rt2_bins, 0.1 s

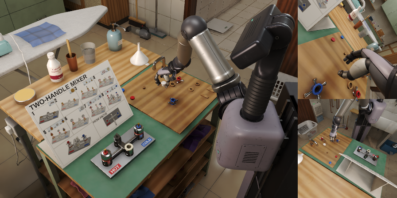R 337 -480 102, 0 1 -100, 87 -50 0, 30, tips 13 17 104, 20 60 105, 5 61 105, -8 34 56. Base. Camera 302 625 1000, 7 -74 -67, -100 -9 -1

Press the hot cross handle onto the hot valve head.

0 119 111 127 127 128 115 161 128 128 128 128 128 128 128 128 128 128 128 128 128 128 128
